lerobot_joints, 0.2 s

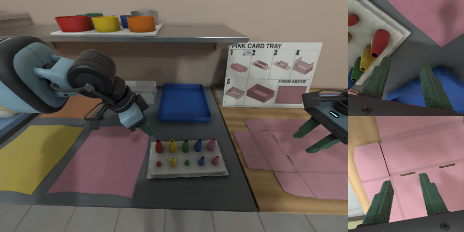R joints 146 75 -99 121 -77 99 -45, 412 -367 112, 1 1 -100, 100 1 1, 38. L joints 139 42 -97 120 -82 68 17, 465 97 99, 17 -31 -94, 87 49 0, 43. Torso joints 349. Base. Head 2 44. Camera 216 2 393, 72 2 -70, 3 -100 0
{"right_j1.pos": 145.8, "right_j2.pos": 75.1, "right_j3.pos": -99.2, "right_j4.pos": 120.7, "right_j5.pos": -77.1, "right_j6.pos": 98.7, "right_j7.pos": -44.5, "right_grip.pos": 34, "left_j1.pos": 139.2, "left_j2.pos": 42.1, "left_j3.pos": -97.3, "left_j4.pos": 119.7, "left_j5.pos": -81.7, "left_j6.pos": 67.8, "left_j7.pos": 17.0, "left_grip.pos": 39, "t1.pos": 348.6, "forward.pos": 0.0, "left.pos": 0.0, "turn_left.pos": 0.0, "pan.pos": 1.6, "tilt.pos": 44.1}

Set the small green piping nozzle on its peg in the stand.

{"right_j1.pos": 145.7, "right_j2.pos": 75.1, "right_j3.pos": -99.2, "right_j4.pos": 120.7, "right_j5.pos": -77.2, "right_j6.pos": 98.7, "right_j7.pos": -44.6, "right_grip.pos": 34, "left_j1.pos": 140.2, "left_j2.pos": 46.8, "left_j3.pos": -99.0, "left_j4.pos": 119.2, "left_j5.pos": -82.7, "left_j6.pos": 68.5, "left_j7.pos": 19.3, "left_grip.pos": 39, "t1.pos": 349.1, "forward.pos": 0.0, "left.pos": 0.0, "turn_left.pos": 0.0, "pan.pos": 1.6, "tilt.pos": 44.1}
